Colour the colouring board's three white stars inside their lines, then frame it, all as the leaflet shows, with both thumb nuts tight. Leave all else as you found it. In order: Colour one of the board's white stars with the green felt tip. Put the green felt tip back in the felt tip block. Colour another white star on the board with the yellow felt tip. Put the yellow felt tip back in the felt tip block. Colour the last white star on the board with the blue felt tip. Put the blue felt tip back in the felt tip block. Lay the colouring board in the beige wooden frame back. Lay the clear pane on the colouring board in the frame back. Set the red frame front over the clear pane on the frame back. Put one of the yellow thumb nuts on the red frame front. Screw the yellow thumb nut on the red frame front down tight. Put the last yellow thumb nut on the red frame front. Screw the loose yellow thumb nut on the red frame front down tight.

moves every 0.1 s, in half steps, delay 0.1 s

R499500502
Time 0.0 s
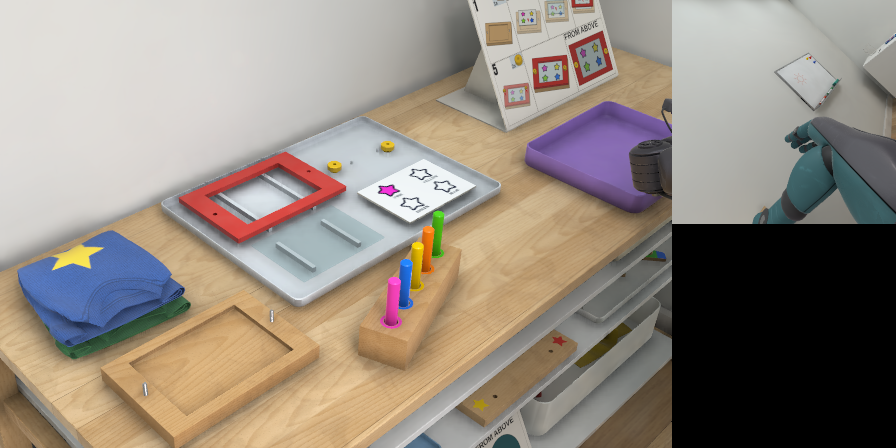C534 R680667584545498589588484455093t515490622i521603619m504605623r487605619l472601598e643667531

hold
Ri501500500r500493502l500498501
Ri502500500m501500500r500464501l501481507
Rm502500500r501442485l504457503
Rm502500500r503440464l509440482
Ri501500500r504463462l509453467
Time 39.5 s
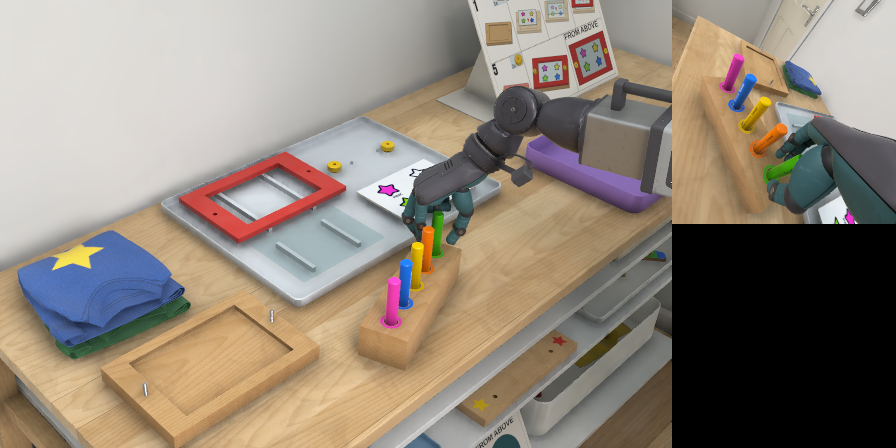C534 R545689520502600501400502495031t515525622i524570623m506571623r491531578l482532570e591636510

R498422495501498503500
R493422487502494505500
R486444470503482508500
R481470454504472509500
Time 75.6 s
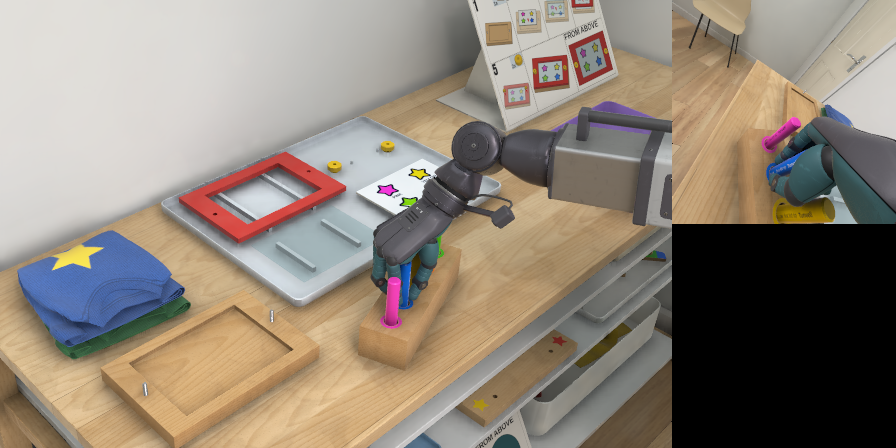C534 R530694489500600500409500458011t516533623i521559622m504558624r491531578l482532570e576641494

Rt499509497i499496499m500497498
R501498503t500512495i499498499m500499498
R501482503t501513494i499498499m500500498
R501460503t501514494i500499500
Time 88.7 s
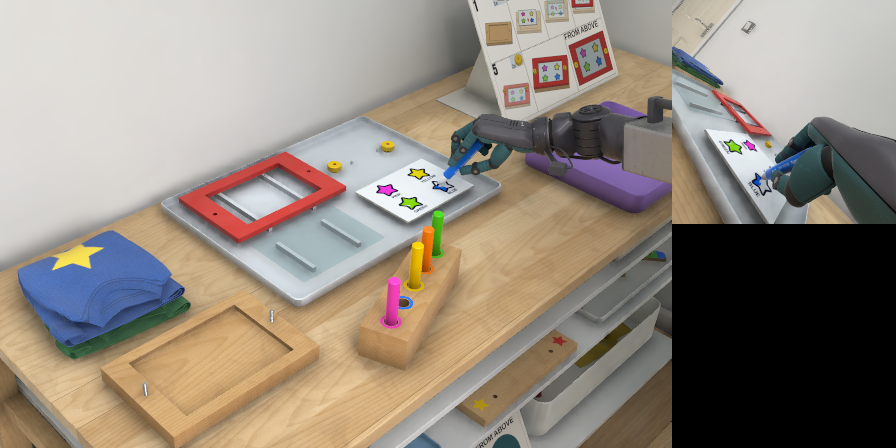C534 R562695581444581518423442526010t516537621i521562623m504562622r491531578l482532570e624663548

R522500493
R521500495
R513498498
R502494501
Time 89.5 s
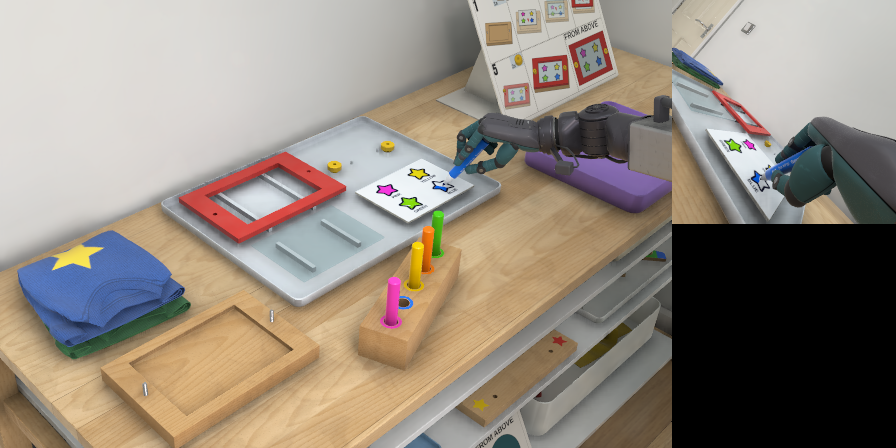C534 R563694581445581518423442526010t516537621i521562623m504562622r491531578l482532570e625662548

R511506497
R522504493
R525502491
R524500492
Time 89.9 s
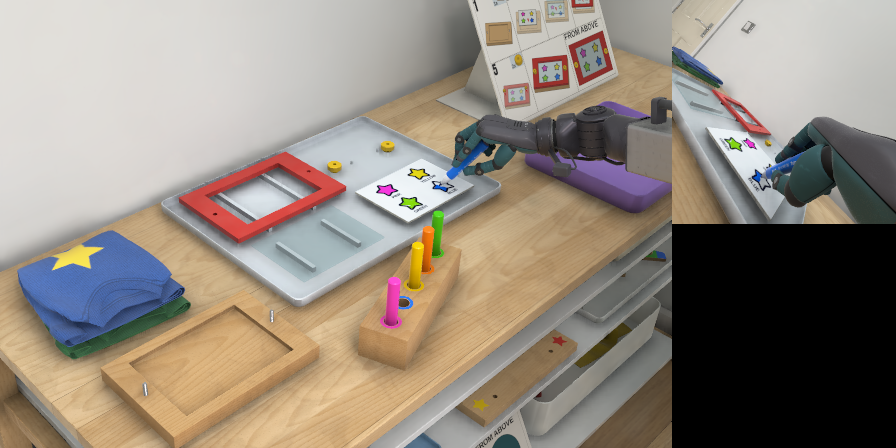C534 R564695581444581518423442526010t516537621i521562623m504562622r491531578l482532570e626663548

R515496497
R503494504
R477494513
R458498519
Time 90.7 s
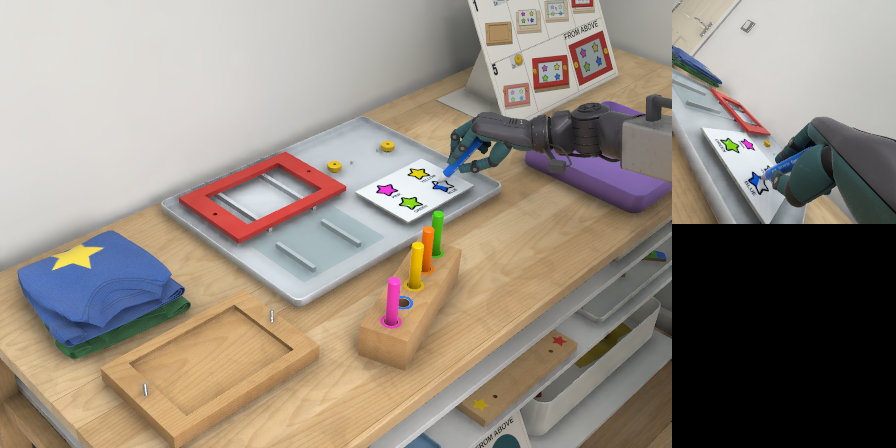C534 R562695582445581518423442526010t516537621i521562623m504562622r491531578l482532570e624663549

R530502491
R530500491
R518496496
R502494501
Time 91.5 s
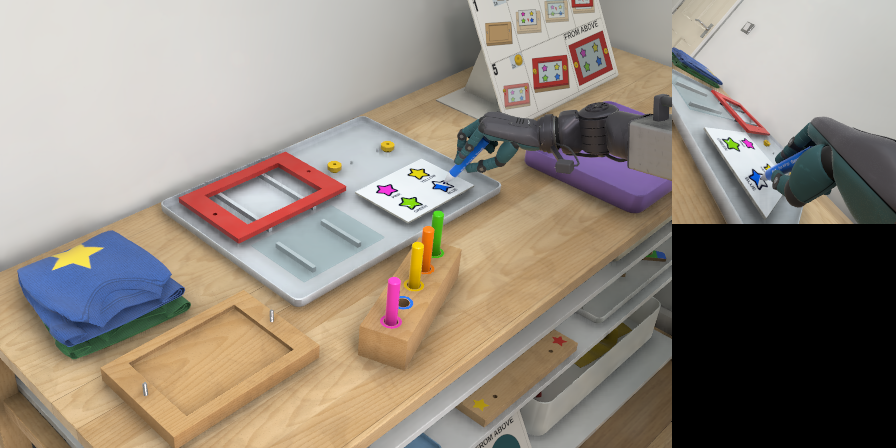C534 R563694582445581518423442525010t516537621i521562623m504562622r491531578l482532570e625662549

R513506496
R530502491
R535502489
R532502490
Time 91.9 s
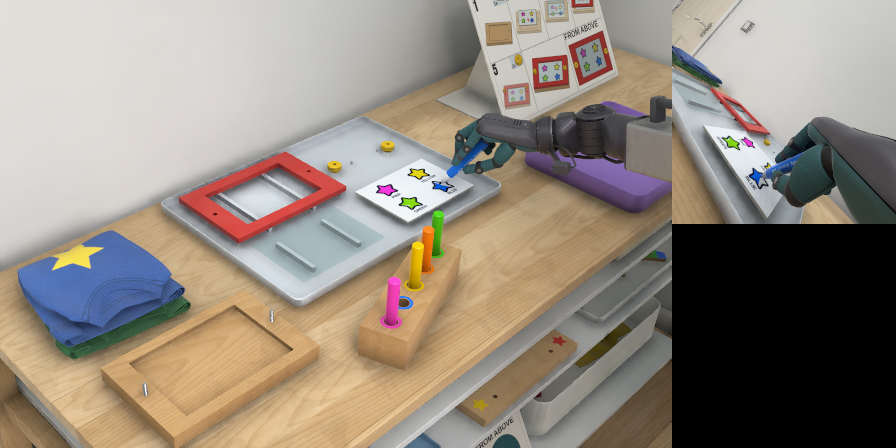C534 R565695582444581518423442526010t516537621i521562623m504562622r491531578l482532570e626663549

R519496494
R500492500
R470494514
R447500524
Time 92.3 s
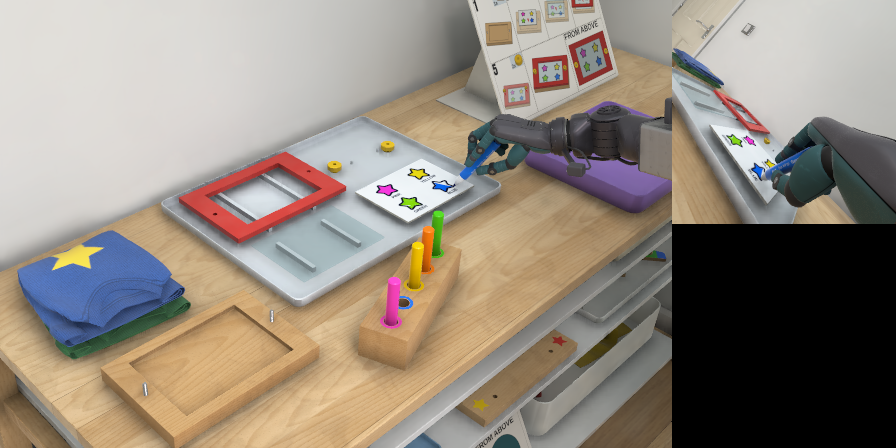C534 R569694580444581518423442526010t516537621i521562623m504562622r491531578l482532570e630662547

R458506519
R487508507
R513504496
R524502492
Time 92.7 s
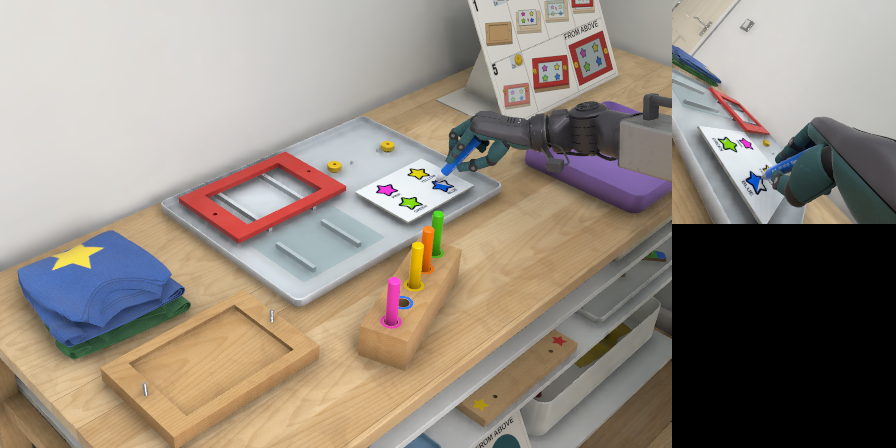C534 R562695584445581518423442526010t516537621i521562623m504562622r491531578l482532570e623663551

R528502490
R527500492
R518496496
R507494499
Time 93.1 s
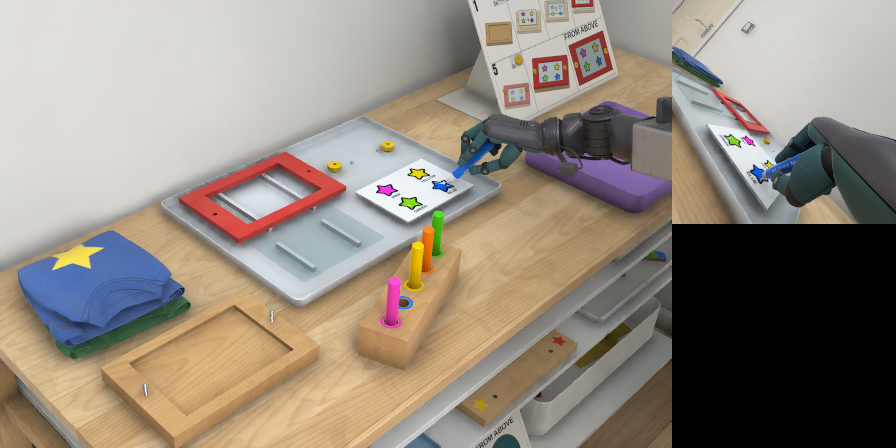C534 R567695581444581518423441525010t516537621i521562623m504562622r491531578l482532570e628663548

hold
R499498502
hold
hold
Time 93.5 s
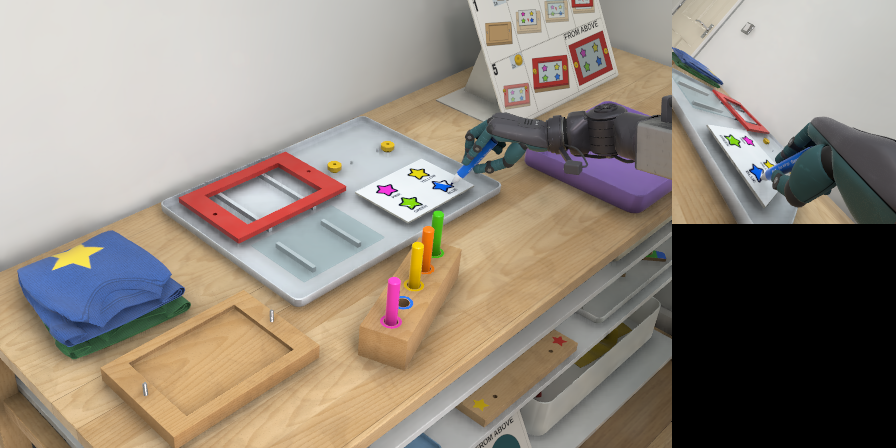C534 R568694581444581518423442526010t516537621i521562623m504562622r491531578l482532570e629662548

R479500509
R462500516
R473506513
R493508505
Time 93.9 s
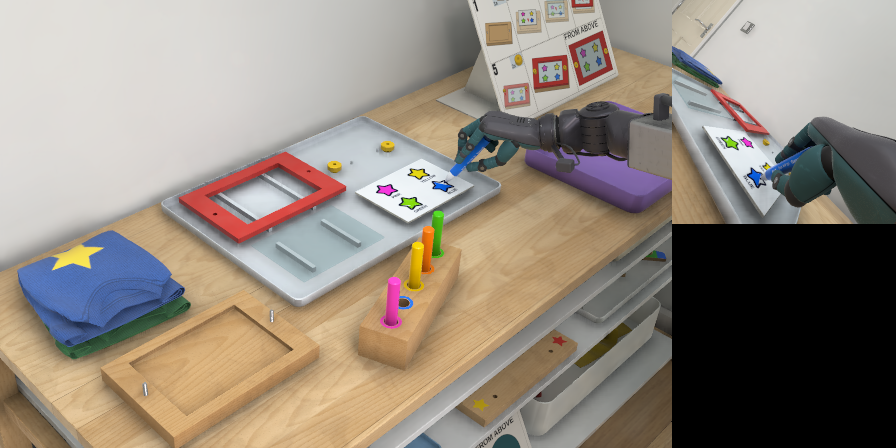C534 R564694583445581518423442525010t516537621i521562623m504562622r491531578l482532570e626662550

R508506497
R516502495
R519502494
R518500496
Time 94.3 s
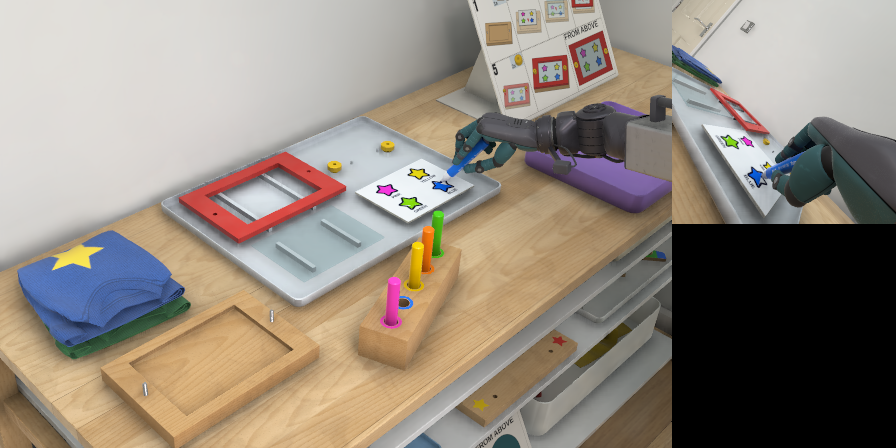C534 R565695583444581518423442526010t516537621i521562623m504562622r491531578l482532570e626663550

R510496498
R502494501
R490496506
R483498511
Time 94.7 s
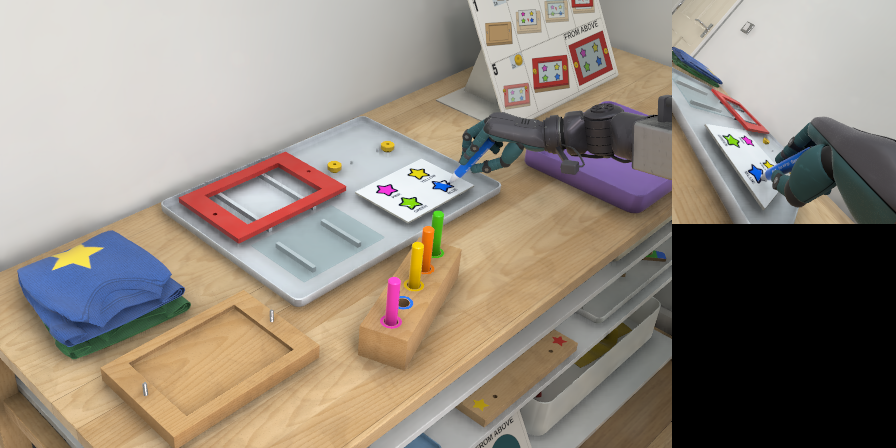C534 R567694582444581518423442526010t516537621i521562623m504562622r491531578l482532570e628663549

R486504509
R495508504
R510506498
R518502496
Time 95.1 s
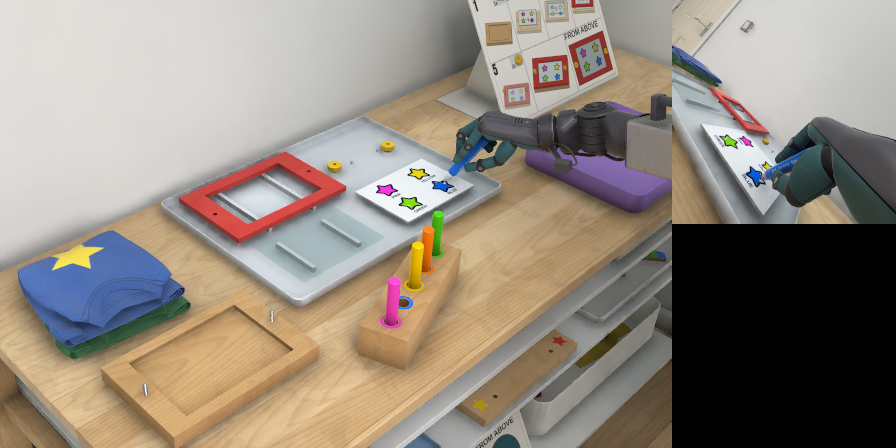C534 R565695583444581518423442526010t516537621i521562623m504562622r491531578l482532570e626663550

R513496496
R503494499
R493496505
R485498510
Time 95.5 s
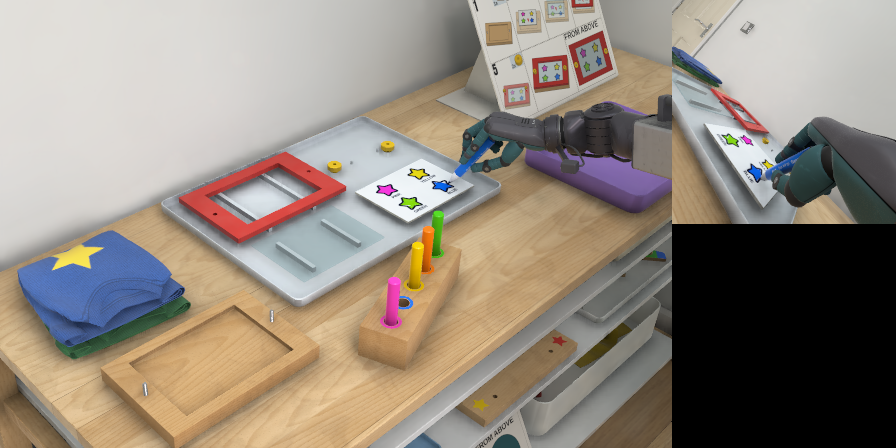C534 R567694583444581518423442526010t516537621i521562623m504562622r491531578l482532570e628663549

R489504508
R498508504
R507506499
R511502497
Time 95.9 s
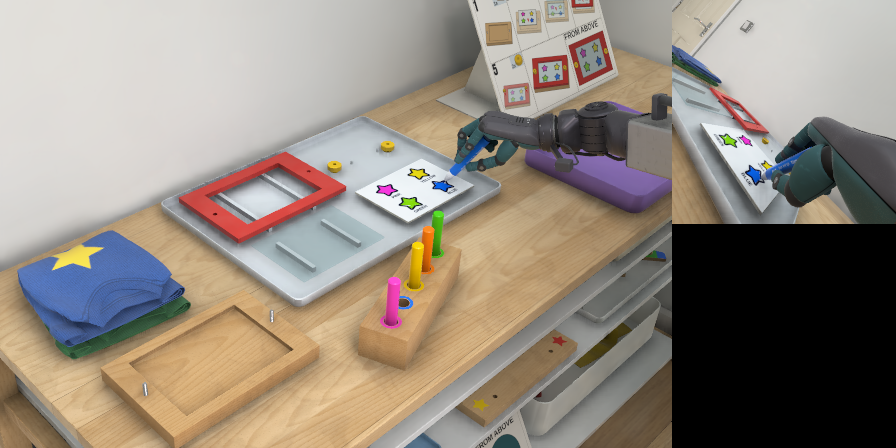C534 R565695584444581518423442526010t516537621i521562623m504562622r491531578l482532570e627663551

R508496497
R502494501
R495496504
R492498507
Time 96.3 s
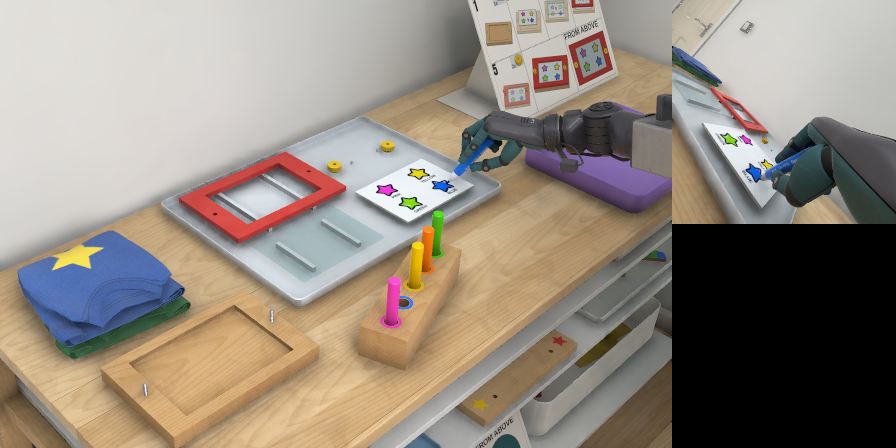C534 R567694583444581518423442526010t516537621i521562623m504562622r491531578l482532570e628663550

R494504508
R498508504
R503506499
R508502497
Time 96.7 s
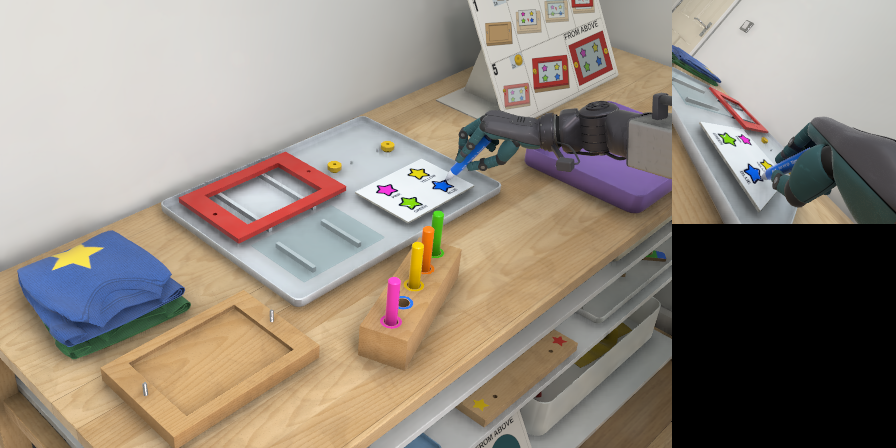C534 R566695584444581518423442526010t516537621i521562623m504562622r491531578l482532570e627663551

R505498498
R502494501
R497494505
R496498507
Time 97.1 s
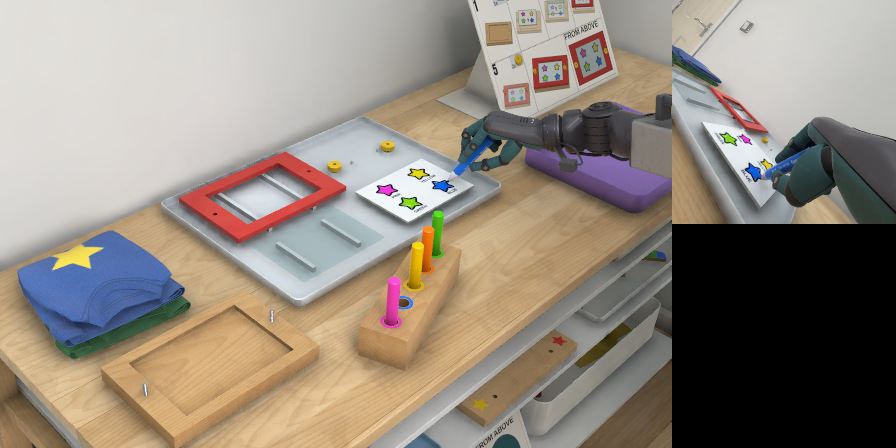C534 R567694584444581518423442526010t516537621i521562623m504562622r491531578l482532570e628663551

R495504504
R499508502
hold
R503502499
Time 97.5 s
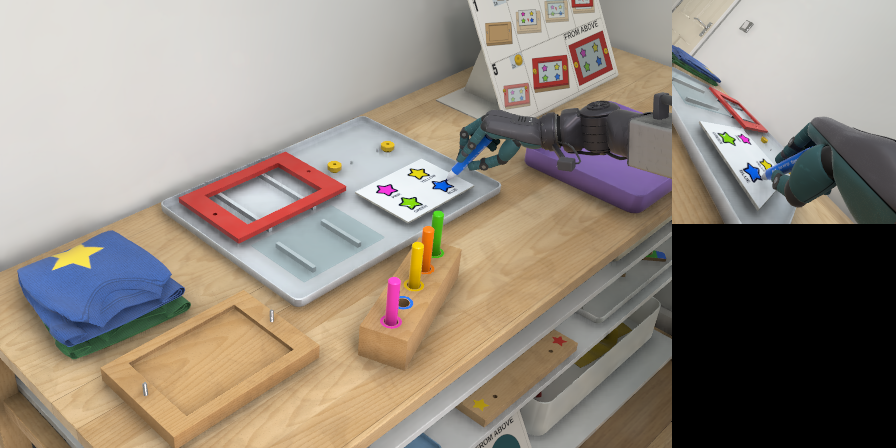C534 R566695585444581518423442526010t516537621i521562623m504562622r491531578l482532570e627663551

R502498501
R502492501
R501484503
R502478505
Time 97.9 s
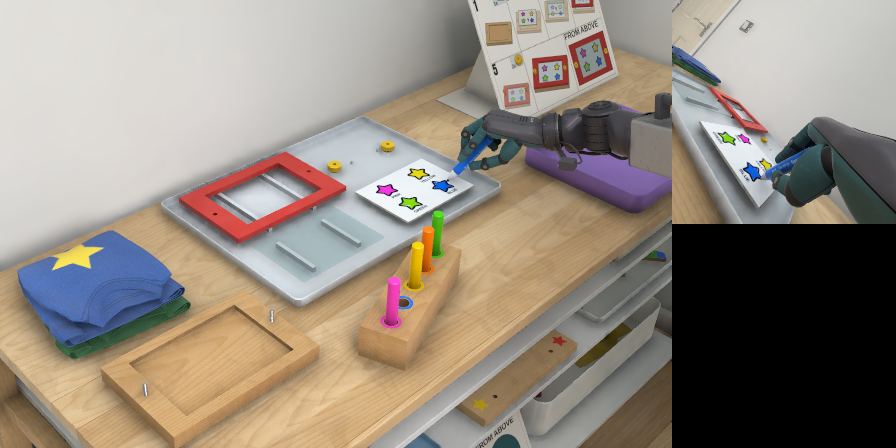C534 R567694585444581518423442526010t516537621i521562623m504562622r491531578l482532570e628663551

R502484505
hold
hold
hold
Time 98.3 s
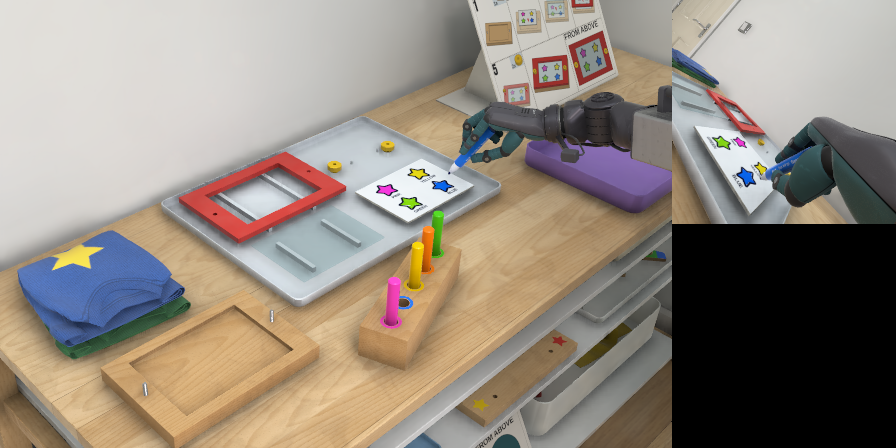C534 R567691585444581518423442526010t516537621i521562623m504562622r491531578l482532570e628660552

hold
R496482495501500498500
R490466485502500496500
R477464461505496491500
R465470438508494484500
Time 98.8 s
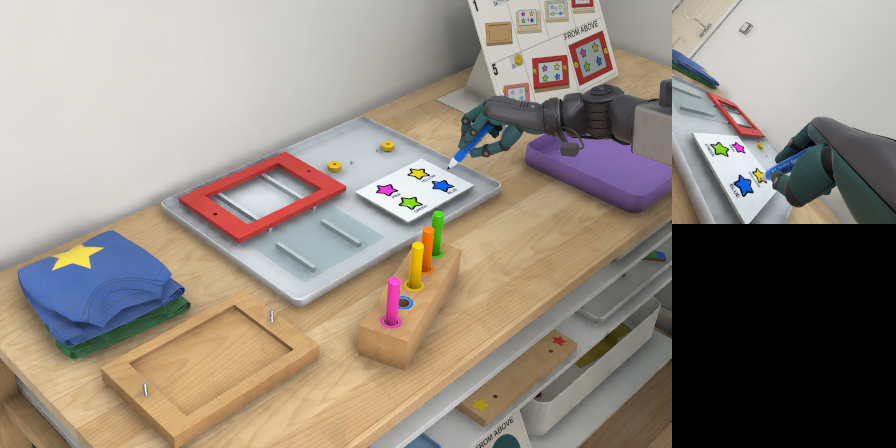C534 R566686583446582519422443525010t516537621i521562623m504562622r491531578l482532570e627656550

R454466424510492481500
R449462417510488481500
R447456416508486484500
R447454416507484486500
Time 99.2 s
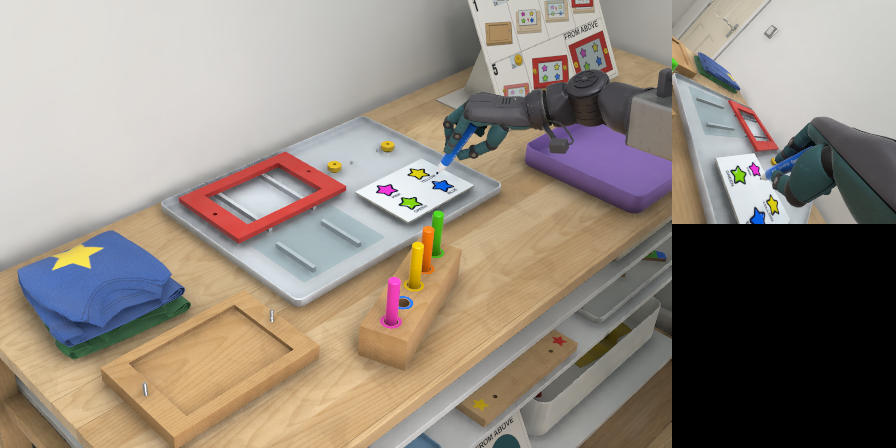C534 R556679566456587522413453514010t516537621i521562623m504562622r491531578l482532570e618645537

R447454416507482488500
R447454416506482489500
R450456415504480493500
R452458416503480495500
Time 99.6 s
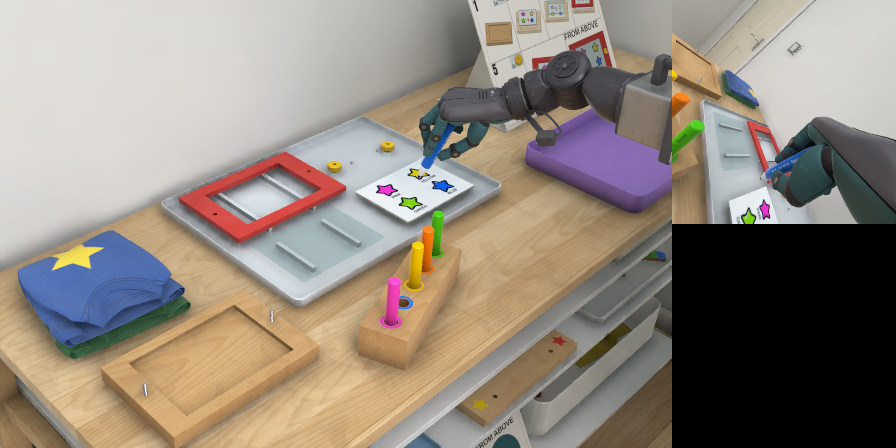C534 R545668547462590521408461500010t516537621i521562623m504562622r491531578l482532570e608634524

R452460414502478492500
R452462411502478492500
R453468408498476490500
R457478405496476487500
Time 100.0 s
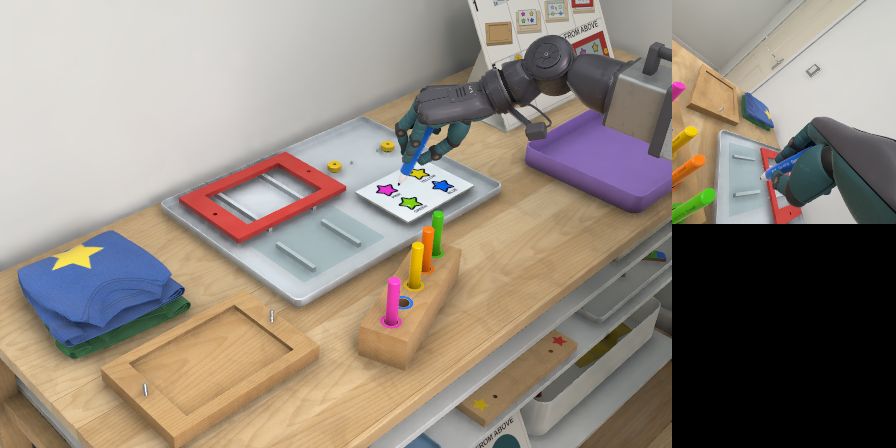C534 R535660527464592517407467485010t516537621i521562623m504562622r491531578l482532570e599624512

R462492404496474482500
R471506404494474477500
R483526408494478472500
R494546418493482469500
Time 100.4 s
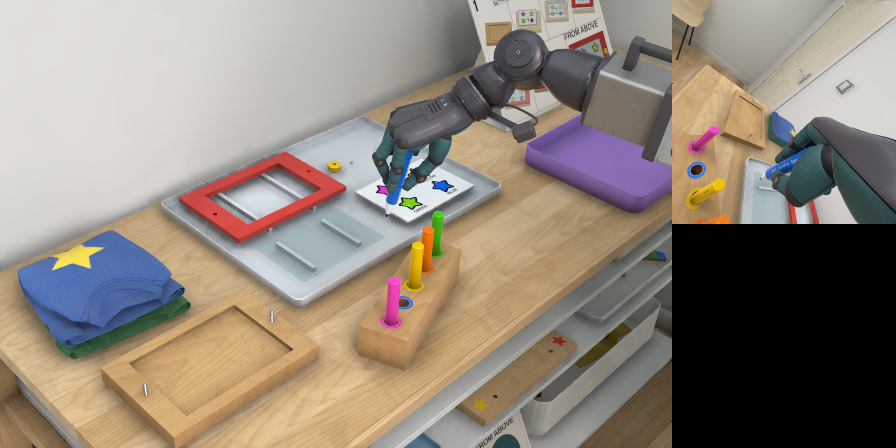C534 R528660505477597509407481468010t516537621i521562623m504562622r491531578l482532570e587618502

R503556434494486472500
R511554454496490478500
R511544470497494485500
R508534480497496489500
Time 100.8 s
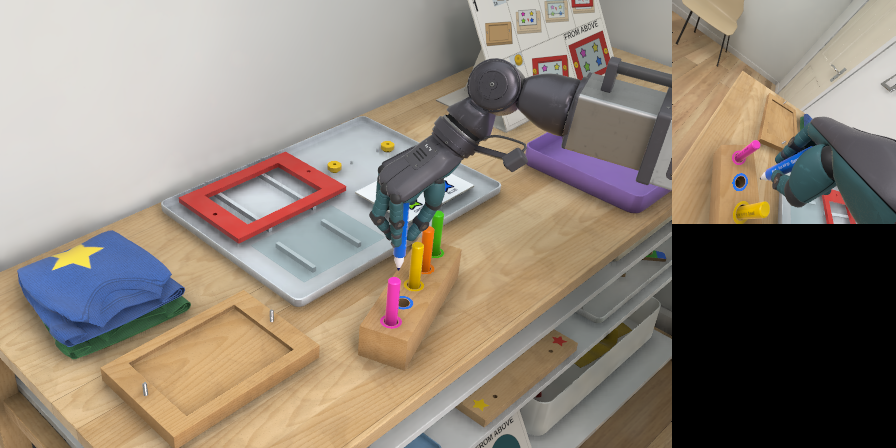C534 R529671491495600505408498460010t516537621i521562623m504562622r491531578l482532570e579622493

R505518491
R503506499499500497500
hold
hold
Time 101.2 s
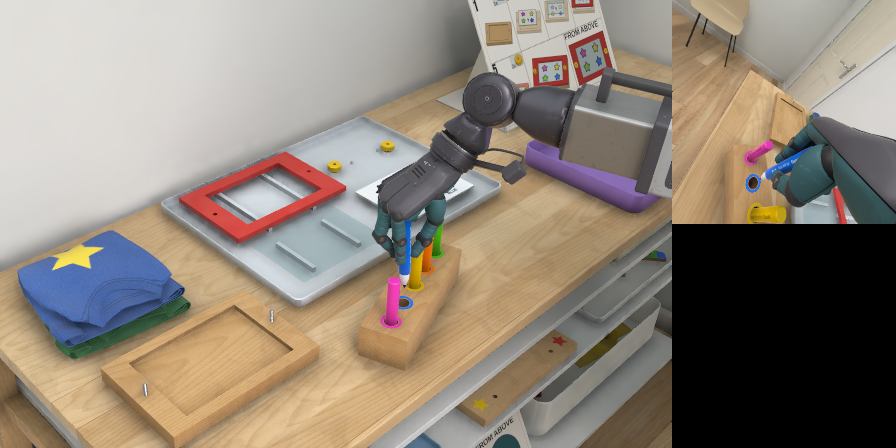C534 R530675489499600504409501459010t516537621i521562623m504562622r491531578l482532570e577625492

hold
R501498503
hold
R503498504
hold
R501498503
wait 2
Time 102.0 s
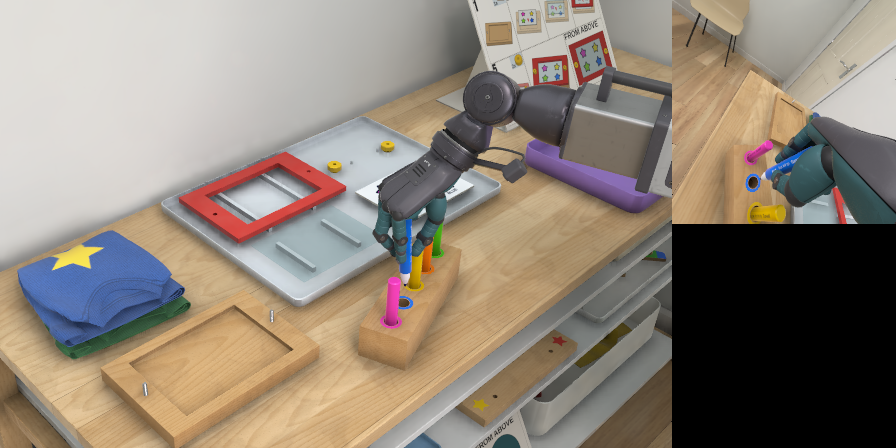C534 R531675489499600504409501459010t516537621i521562623m504562622r491531578l482532570e578625492

R503518504499498502500
R502536505
R502542505
R501540503499500502500
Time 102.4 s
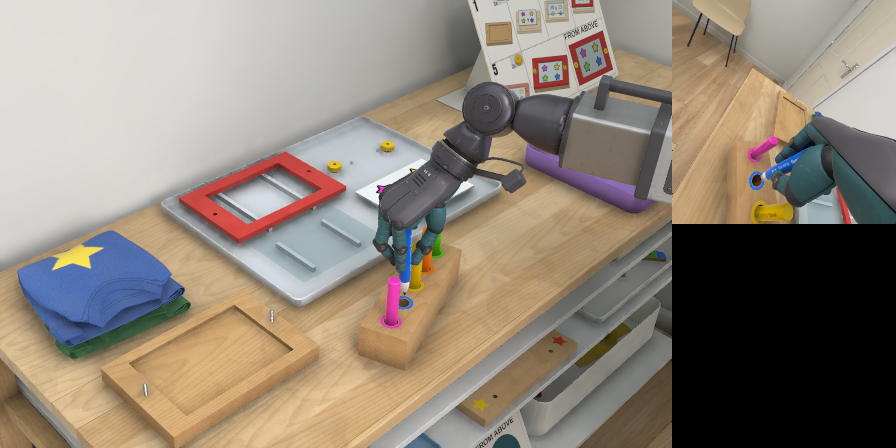C534 R531680489498600504409500458010t516537621i521562623m504562622r491531578l482532570e578628492

R502538501
R501532503
R501532503
R501530503
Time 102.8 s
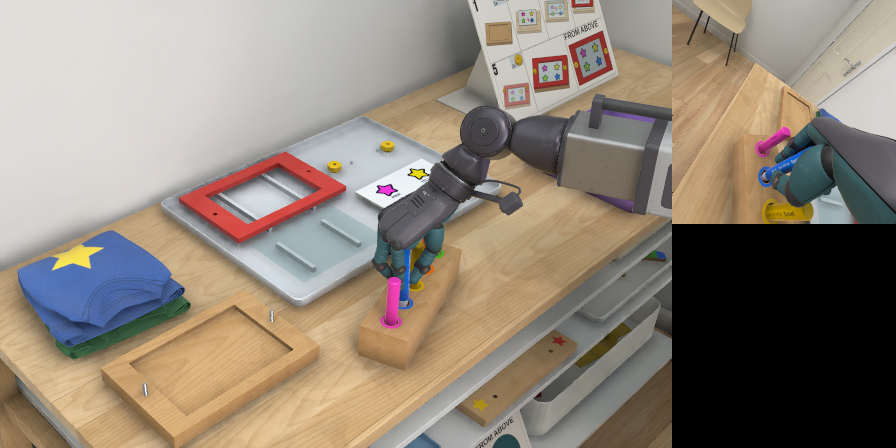C534 R531688489498600504409499458010t516537621i521562623m504562622r491531578l482532570e578635492

R501528503
R499524502
R499514502
hold
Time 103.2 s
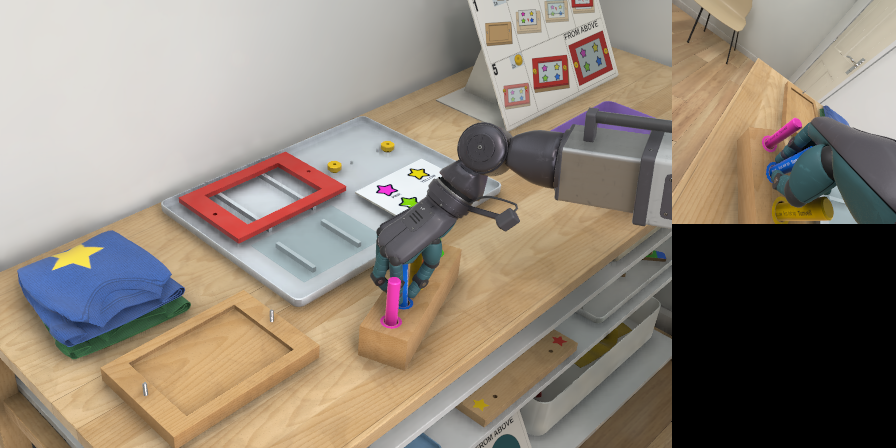C534 R531693489498600504409499458010t516537621i521562623m504562622r491531578l482532570e578640493

hold
Rt499498501i500499500m500498500
Rt500499500i500499500m500499500
Ri500501500m500500499
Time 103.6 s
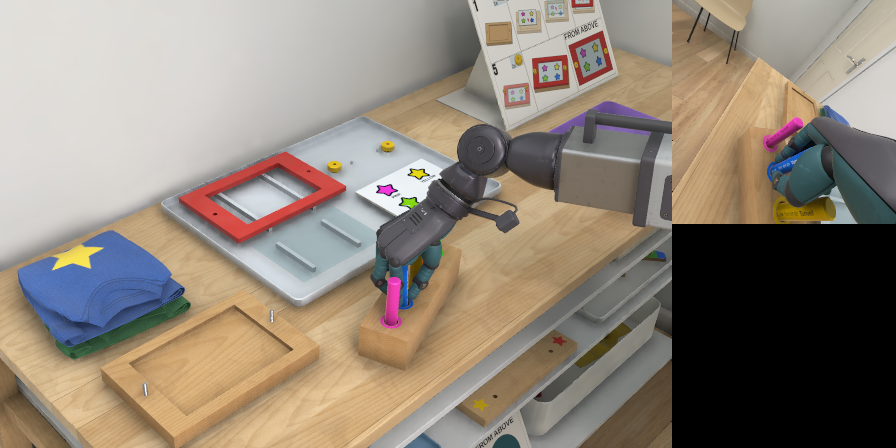C534 R531694489498600504409499458011t515536621i521562623m504562623r491531578l482532570e578641492

Rm500501499
Rt500501499i500502500m500502500
Rt500500499
Rt500497500i499503500m500503500
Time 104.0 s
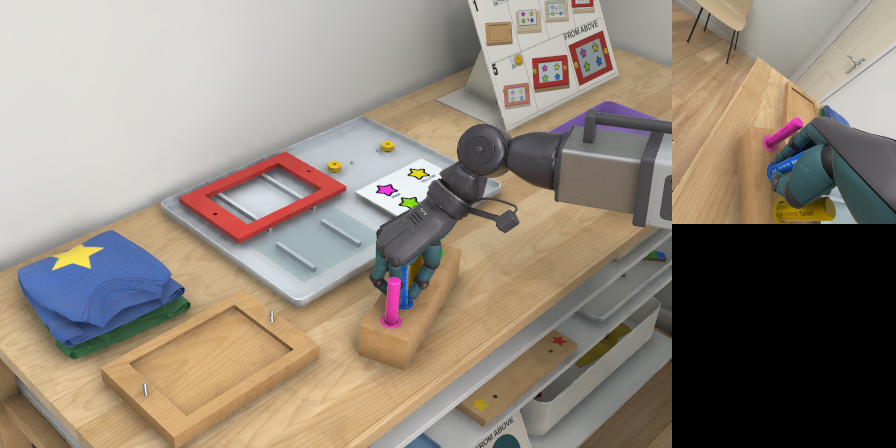C534 R531694489498600504409499458013t516535621i521563623m504564622r491531578l482532570e578641492

Rt500491501i500506500m500507500
Ri502506500m501506500
Rt500493501m502503501
hold
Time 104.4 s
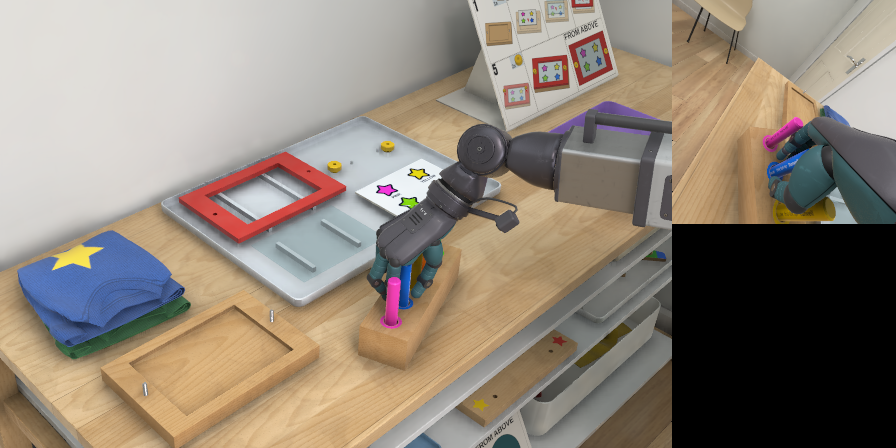C534 R531694489498600504409499458027t516528621i522569623m504570622r491531578l482532570e578641492

Ri501500500
Ri501500500m501500500
hold
hold
R501484503
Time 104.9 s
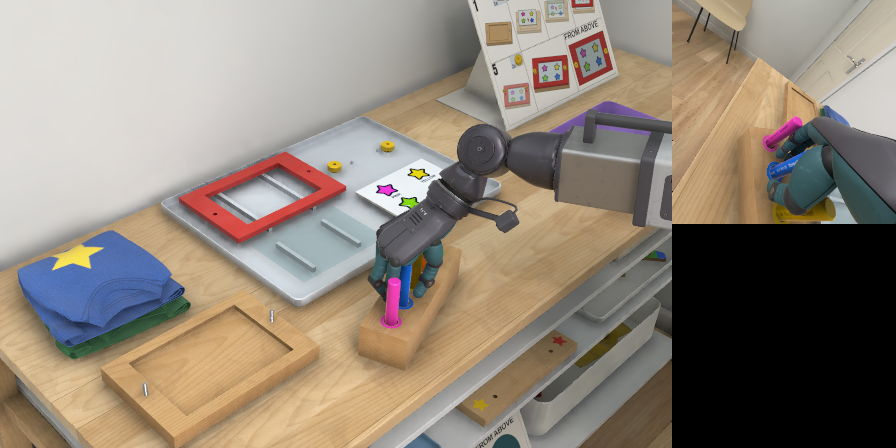C534 R531694489498600504409499458030t515525622i524570623m506570623r491531578l482532570e578641492

R501466503
R501450503
R501440503
R502440501
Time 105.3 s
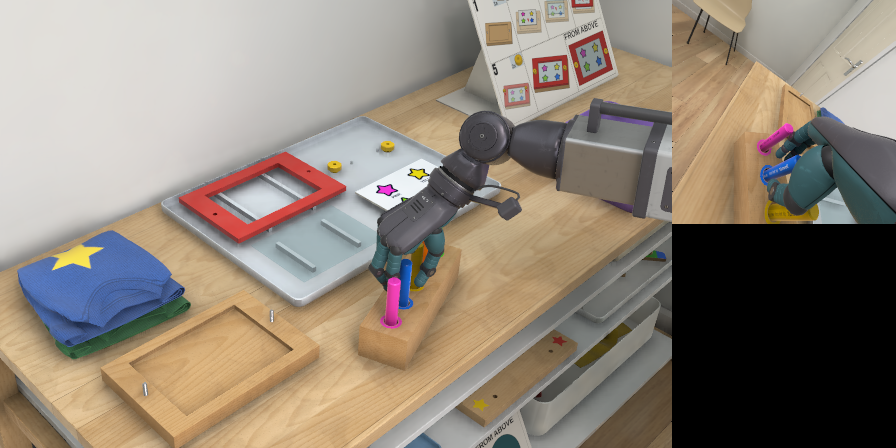C534 R531687489497600504409499458030t515525622i524570623m506570623r491531578l482532570e578635492

R502444501
R501452503
R501464503
R501482503
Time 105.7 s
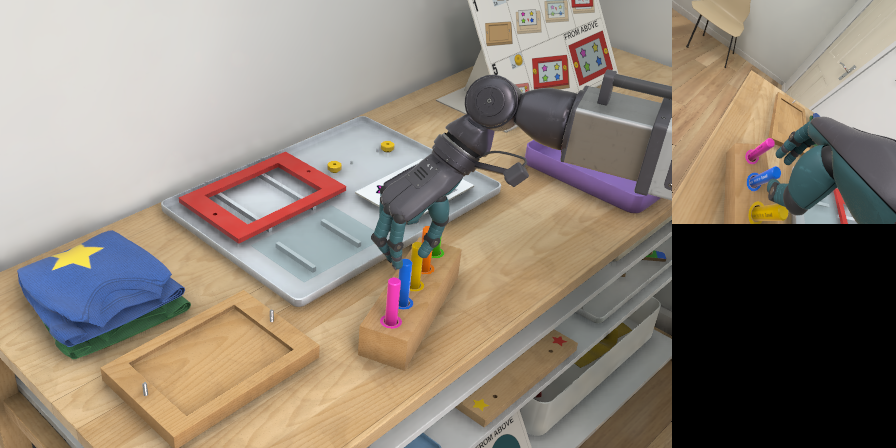C534 R531675489497600504409499458030t515525622i524570623m506570623r491531578l482532570e578625492

hold
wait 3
R499500502
hold
hold
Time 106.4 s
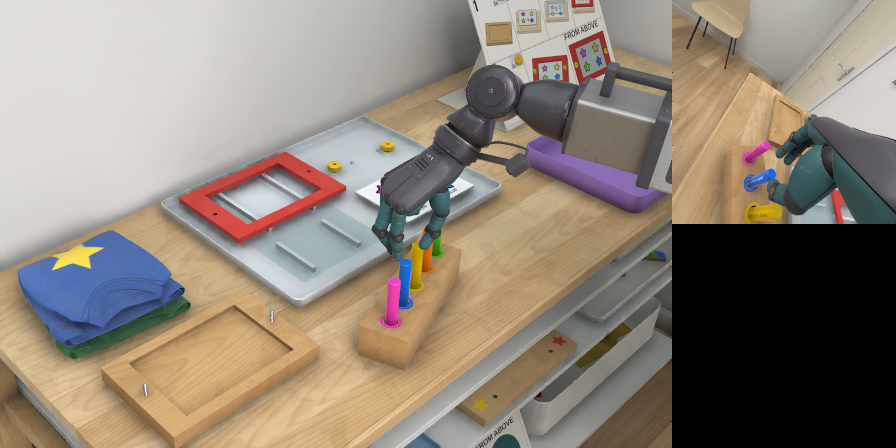C534 R531673489498600504409499458030t515525622i524570623m506570623r491531578l482532570e578623492

R501500503
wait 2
Rt499498501i500504500m500501500
Rt499484503i500520498m500511500r500502504l500501502
Rt499462500i499542490m500532497r497522527l498507515
Rt500448488i498548481m498550487r494560536l491538532
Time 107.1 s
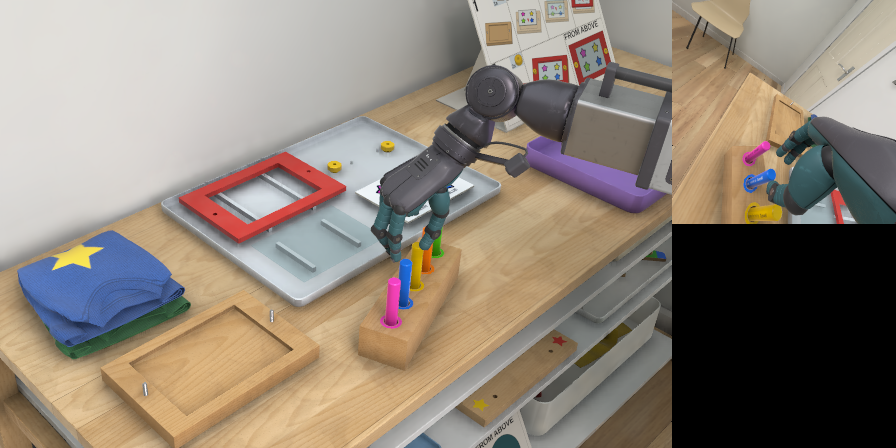C534 R531673489497600504409499458039t515521623i524577623m506573623r491532579l482532571e578623492

Rt498457482i497538479m498544483r494590516l487575518
Rt500474483m498530483r499571498l487579491
Ri499509492m499514490r502537489l495550479
Rt501496495r502517490l501519485
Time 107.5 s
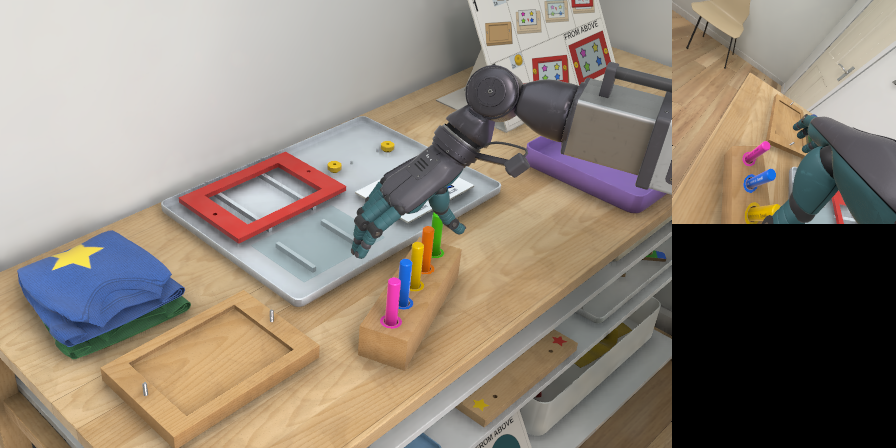C534 R531673489498600504409499458093t513467609i521627602m505626608r485615610l469602597e578623492

Rt501498498l502507493
R502502513501502503500t500503501i500496504m500496504r500499502l502500500
R505504530503504506500t500507504i500492507m500492507r500492507l502496505
R509506548505510512500t500509507i500489509m500489509r500488510l502493508
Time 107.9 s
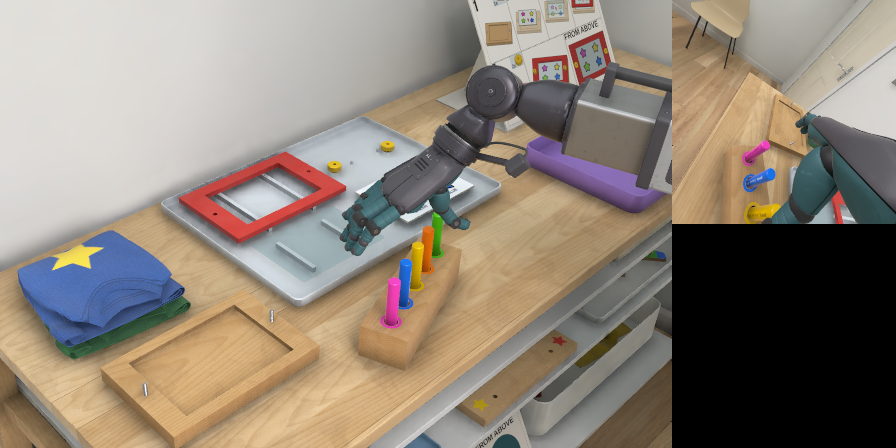C534 R531673490497600504409499459093t515464606i521630600m504631604r487630602l469621581e579624493

R510508562506514514500t500510508i500489509m500489509r500489508l502492509
R512512572507520517500t501510508i500494505m500497503r500497502l501497503
R513514579509524518500t501510507i500497502m500498501r500498502l500498502
R515514583507528517500t500497499m500498501l500499501
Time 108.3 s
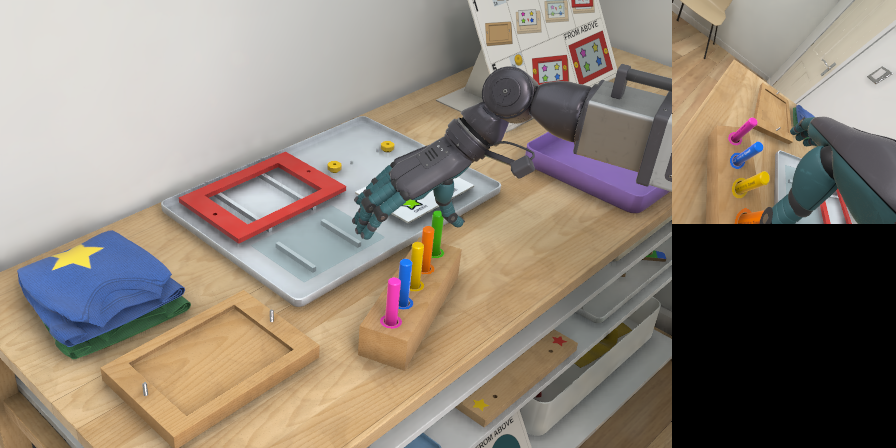C534 R532675503487599509406491468093t515476615i521617610m504619614r487618612l472613590e586627499

R514516582505532516500t500498498i500497502m500495503r500497502l500498502
R512518581504534513500t500499498
R511520578505534512500t500503500
R510520575503534511500t500505502i500498501m500498501
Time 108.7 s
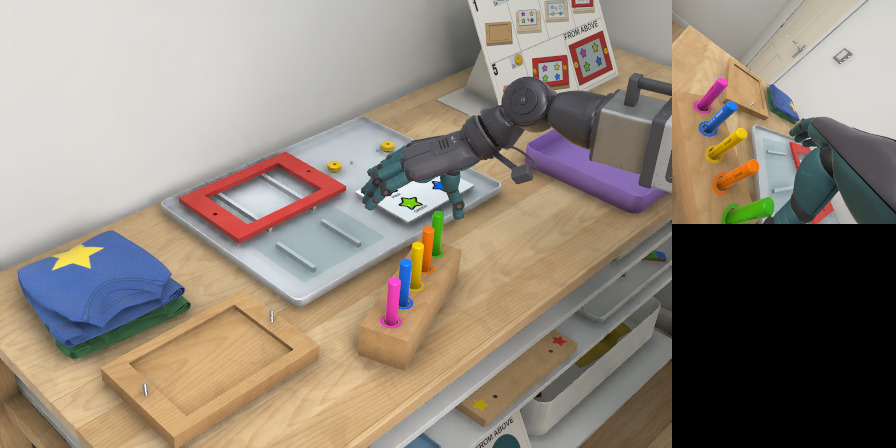C534 R535678520478596516403480490093t515477616i521614612m504615616r487616613l471611591e593633505

R511520574501536507500t501519506i500491504m500494502
R511522574500536504500t500502501i501500500m500501500
R509522573500536500500t500496498
R508524574501536498500
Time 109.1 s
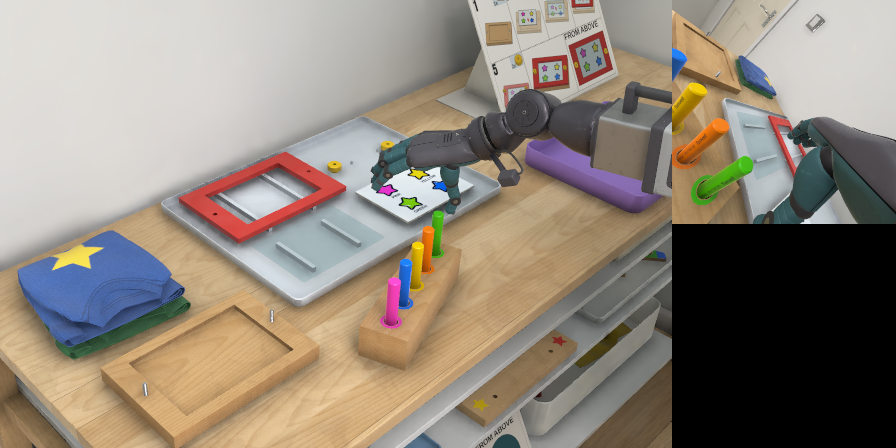C534 R537682536478595523405474515093t515489620i521609615m504612618r487616613l471611592e595639510

R508524572500536496500i500502500
R508526572500536491500
R508526572502536488500t500499500
R508528572501534485500
